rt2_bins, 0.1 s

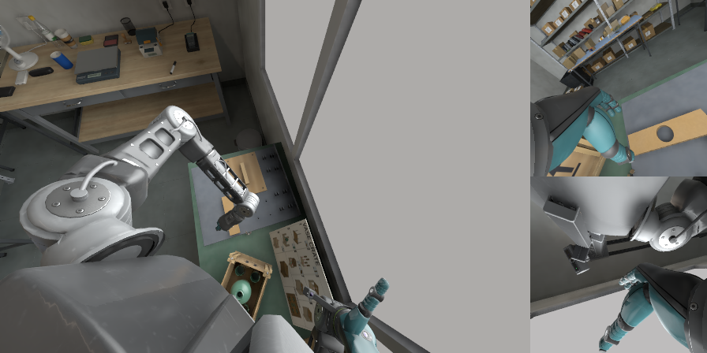R 255 -161 706, 67 20 72, -68 -23 70, 96, tips 15 -12 123, 21 106 124, 4 106 125, -13 107 122. L 158 229 158, -1 -1 -100, 96 -29 -1, 74, tips 15 -2 124, 24 -92 126, 6 -91 125, -10 -40 66. Base. Head 45 69. Camera 200 40 1014, 26 26 -93, 71 -71 0

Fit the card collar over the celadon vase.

0 128 128 128 128 128 128 0 128 128 128 128 128 128 128 128 128 128 128 128 132 139 113 127 128 119 58 128 128 128 128 128 128 128 128 128 128 128 128 128 128 128 128 128
